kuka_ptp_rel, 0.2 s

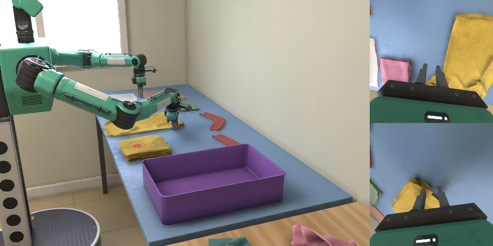R joints 62 19 -69 69 68 -67 75, 731 -42 21, 20 35 -92, -47 -79 -40, 30. L joints 71 46 -73 95 77 -94 47, 619 275 114, 0 0 -100, 1 -100 0, 22. Torso joints 638. Base. Camera 166 -1900 740, 30 89 -34, 95 -32 -2

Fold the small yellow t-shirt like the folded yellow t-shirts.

R: PTP_REL {A1 -0.16, A2 0.04, A3 0.19, A4 -0.01, A5 0.19, A6 0.25, A7 -0.19}
R: GRIP(29.9)
